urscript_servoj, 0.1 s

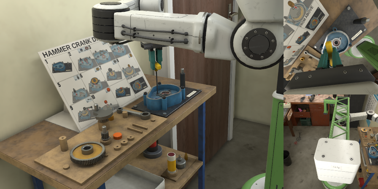R joints 68 94 91 85 -94 -89 147, 128 -483 1012, 0 0 -100, -86 50 0, 15. Torso joints 410. Base. Camera 983 283 1376, -65 -65 -38, -68 73 -7
servoj([1.1889, 1.6453, 1.5917, 1.4813, -1.6479, -1.5556, 2.5719])
rq_move(215)
set_torso([0.410])
set_base([0.000, 0.000, 0.0000])

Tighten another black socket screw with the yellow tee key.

servoj([1.1911, 1.6499, 1.5904, 1.4787, -1.6528, -1.5577, 2.8602])
rq_move(255)
